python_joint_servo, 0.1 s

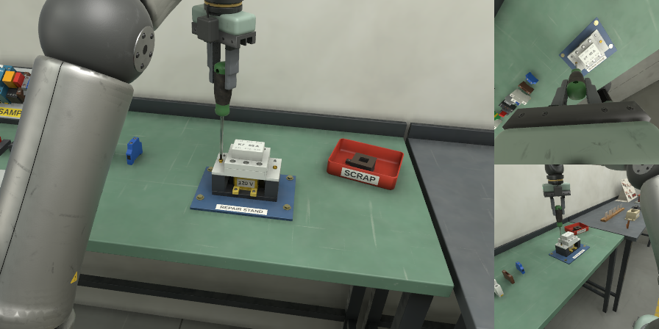R joints 27 26 22 64 -9 92 -151, 575 -128 241, 0 0 -100, -59 -81 0, 31. Torso joints 416. Camera -161 -262 535, 84 9 -54, 14 -99 4
arm.servo_j([0.469, 0.446, 0.382, 1.118, -0.163, 1.605, -2.638])
arm.gripper.move(0.031)
torso.move(0.416)

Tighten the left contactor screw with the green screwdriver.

arm.servo_j([0.418, 0.436, 0.296, 1.133, -0.124, 1.590, -2.182])
arm.gripper.move(0.022)
